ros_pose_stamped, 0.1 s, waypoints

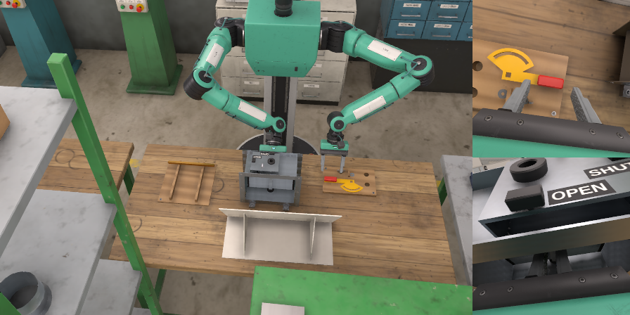R 644 -2 99, 87 -1 -49, -1 -100 0, 14. L 566 249 74, 42 0 -91, 0 -100 0, 68. Base. Camera 1870 55 1579, -66 -11 -75, -12 99 -4
right_pose: {position: {x: 0.6444, y: -0.0023, z: 0.0995}, orientation: {x: 0.865, y: -0.004, z: 0.503, w: 0.001}}
right_gripper: {position: 0.0135}
left_pose: {position: {x: 0.5664, y: 0.2486, z: 0.0744}, orientation: {x: -0.976, y: 0.000, z: -0.218, w: 0.001}}
left_gripper: {position: 0.0677}
base: {forward: 0.0000, left: 0.0000, turn_left: 0.000}

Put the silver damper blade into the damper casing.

right_pose: {position: {x: 0.6444, y: -0.0024, z: 0.0988}, orientation: {x: 0.863, y: -0.007, z: 0.505, w: 0.002}}
right_gripper: {position: 0.0305}
left_pose: {position: {x: 0.5663, y: 0.2485, z: 0.0742}, orientation: {x: -0.976, y: 0.008, z: -0.217, w: 0.001}}
base: {forward: 0.0000, left: 0.0004, turn_left: 0.001}
